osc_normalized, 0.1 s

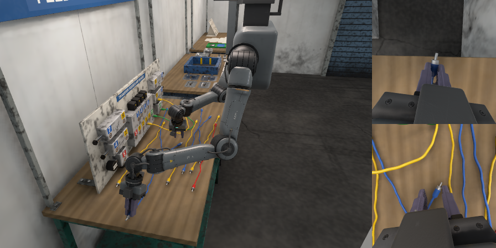R 373 28 74, 5 -37 -93, -99 -13 0, 33. L 424 624 68, 6 39 -92, 99 -15 0, 14. Base. Camera 37 1250 871, 20 -85 -49, -97 -22 -2

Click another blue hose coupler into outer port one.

[0.000, 0.000, 0.000, 0.000, 0.000, 0.000, 0.29, 0.000, 0.000, 0.000, 0.000, 0.000, 0.000, 0.99, 0.000, 0.000, 0.000]
